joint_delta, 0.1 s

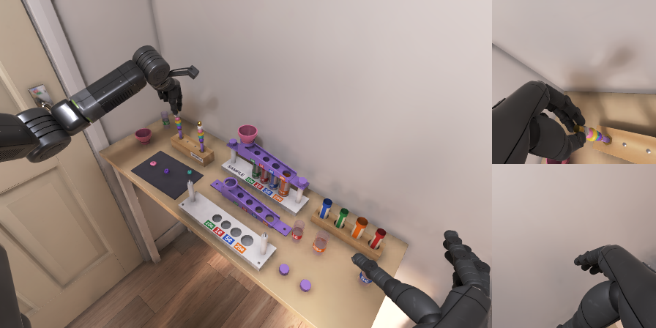R joints 0 32 3 131 -147 40 -105, 470 -214 336, 58 76 -29, 81 -53 24, 96, tips 15 -12 123, 21 106 124, 4 106 125, -13 107 122, -28 104 102. L joints 32 44 -10 81 17 -84 48, 521 532 163, -1 0 -100, -63 -78 0, 5, tips 15 -36 124, 24 -57 125, 6 -57 125, -10 -40 65, -21 -39 59. Torso joints 388. Base. Camera 189 -222 659, 47 56 -68, 77 -64 2

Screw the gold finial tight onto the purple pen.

R500500500500500500500500 L458561527493704631224495t501487496i499506498m500504498r500500497l501500498 B500500500
